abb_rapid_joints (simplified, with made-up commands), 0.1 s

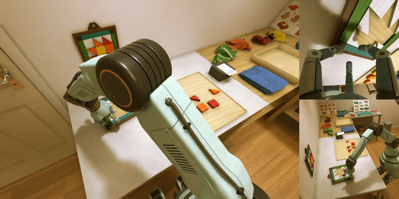R joints -29 35 90 -26 55 127, 472 195 57, 5 -30 -95, 15 -94 30, 52, tips 0 -33 146, 30 17 146, -29 17 147. Torso joints 221. Base. Camera 45 177 664, 58 -27 -77, -43 -90 0
MoveAbsJ [-29.1,35.2,89.7,-26.2,55.4,126.6], v10, fine, tool0;
g_MoveTo 51.8;
Set_thumb [0.0,-33.3,146.2];
Set_index [29.7,17.3,146.4];
Set_middle [-29.4,17.1,146.5];
Set_torso [221.1];
Set_base [0.0,0.0,0.0];

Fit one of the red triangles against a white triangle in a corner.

MoveAbsJ [-27.5,33.0,92.0,-25.8,54.5,119.8], v100, fine, tool0;
g_MoveTo 42.9;
Set_thumb [0.0,-29.4,146.2];
Set_index [25.8,15.3,146.4];
Set_middle [-25.5,14.2,146.5];
Set_base [-0.1,-0.1,0.0];
